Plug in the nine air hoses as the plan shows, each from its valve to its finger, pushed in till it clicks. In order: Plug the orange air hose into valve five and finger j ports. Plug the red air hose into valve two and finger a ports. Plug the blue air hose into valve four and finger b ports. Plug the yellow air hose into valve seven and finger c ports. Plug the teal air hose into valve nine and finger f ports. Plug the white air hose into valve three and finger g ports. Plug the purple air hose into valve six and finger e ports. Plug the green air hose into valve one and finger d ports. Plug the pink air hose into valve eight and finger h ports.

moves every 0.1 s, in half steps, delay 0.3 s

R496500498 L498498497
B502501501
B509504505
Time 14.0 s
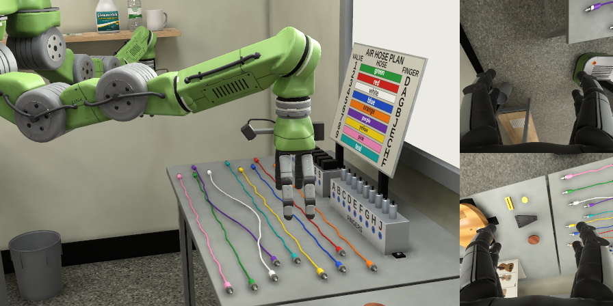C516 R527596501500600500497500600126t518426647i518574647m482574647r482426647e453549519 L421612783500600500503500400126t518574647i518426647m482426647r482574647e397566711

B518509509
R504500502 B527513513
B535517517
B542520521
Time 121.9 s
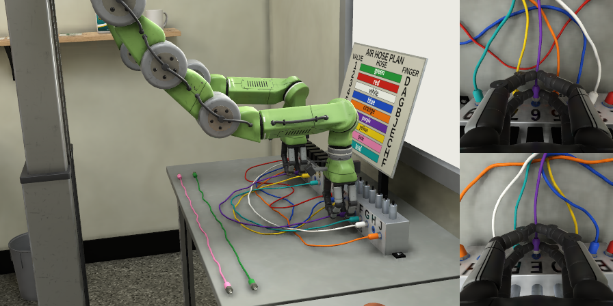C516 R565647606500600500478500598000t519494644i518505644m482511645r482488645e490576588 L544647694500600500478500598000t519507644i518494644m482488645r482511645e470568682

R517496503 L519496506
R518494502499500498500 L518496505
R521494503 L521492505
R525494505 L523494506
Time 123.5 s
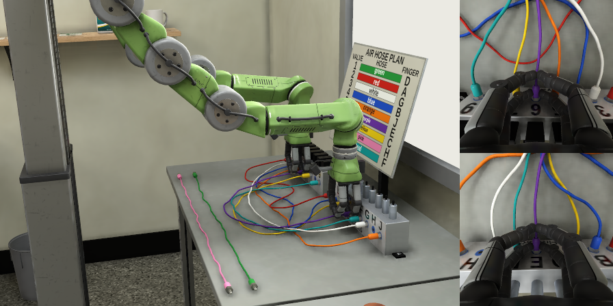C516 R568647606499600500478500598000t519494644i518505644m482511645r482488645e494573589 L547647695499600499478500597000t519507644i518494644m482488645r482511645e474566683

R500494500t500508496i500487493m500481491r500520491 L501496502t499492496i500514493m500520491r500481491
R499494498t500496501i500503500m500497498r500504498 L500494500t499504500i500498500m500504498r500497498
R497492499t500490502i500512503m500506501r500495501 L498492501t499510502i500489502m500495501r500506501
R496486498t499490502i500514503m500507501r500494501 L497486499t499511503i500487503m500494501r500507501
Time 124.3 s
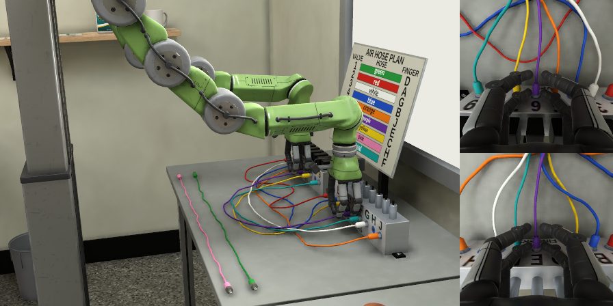C516 R568645606500600500478500598016t518484646i518515646m482516646r482484646e492574589 L547645695500600500478500598016t518516646i518485646m482484646r482516646e472566683

R463486464500532500500t500501500m500499500r500501500 L454486510500468500500
R454494447501542502500 L438494519500458500500
R446498435499548503500 L427498524498452501500
R441500424498550501500 L417500530499450503500
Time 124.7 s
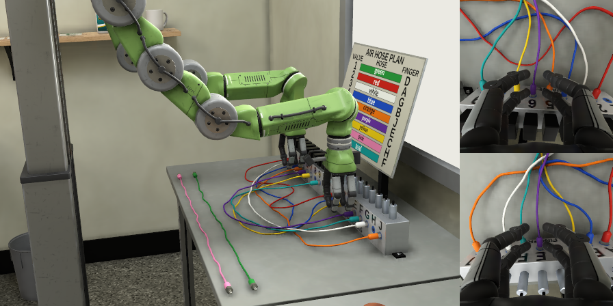C516 R563640603501600500488500599020t518482647i518518647m482518647r482482647e488577588 L542640695500600500469500595020t518518647i518482647m482482647r482518647e467568682

R439500421498550501500e470518484 L413500533501450502500e431516499
R437500419498552501500e446528474 L412500534501450502500
R437500419500552500500 L412502534501450502500
R436502418500550500500 L412502534499452503500
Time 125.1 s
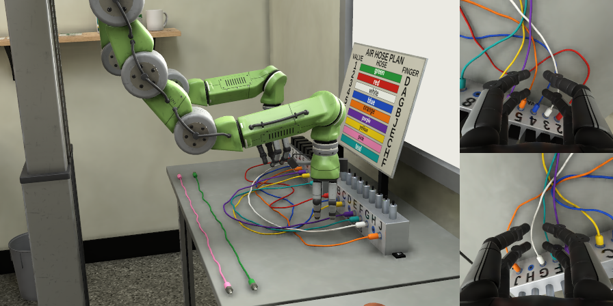C516 R552640589500600500522500598019t518483647i518518647m482518647r482482647e477584582 L526639701500600500438501579020t518518647i518482647m482482646r482518647e453575682

R440500420498550501500 L413500533498452501500e436508491
R439504418499550503500 L412506534501450502500e438506487
R439508418499550503500 L412508534501450502500e440508483
R437512419498550501500 L411512532501450502500e443510481
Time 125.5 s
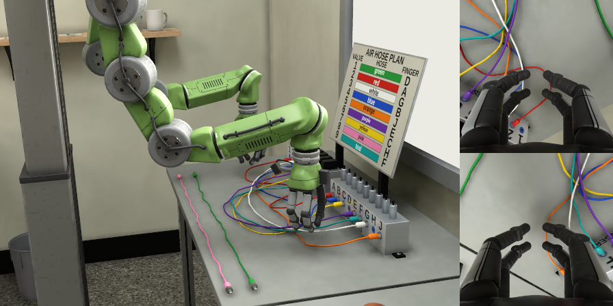C516 R539639572501600501556499583019t518483647i518518647m482518647r482483647e464589576 L508639708501600500415501552020t518518647i518482647m482482646r482518647e437579681

R439514421498550501500 L413514533501452502500e449506479
R442516426498550501500 L421518530501452502500
R451518436498548501500 L430518526501452502500
R464518452498542501500 L448516519501458502500
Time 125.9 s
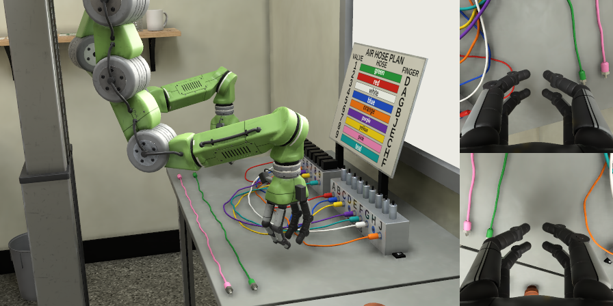C516 R526641554500600501583499556019t518483647i518518647m482518647r482483647e454591574 L489641715501600500402501517020t518518647i518482647m482482646r482518647e424581677

R474516469498534501500 L464514515500468500500
R486510483498518501500 L481510508500482500500
R494504495498506501500 L492506503
hold
